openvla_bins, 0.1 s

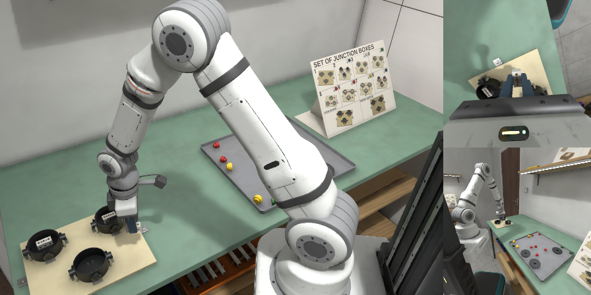R -230 201 941, 0 79 61, 20 60 -78, 17. Base. Camera 824, 0 -80 -60

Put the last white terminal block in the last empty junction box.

112 134 120 128 118 119 1 128 128 128
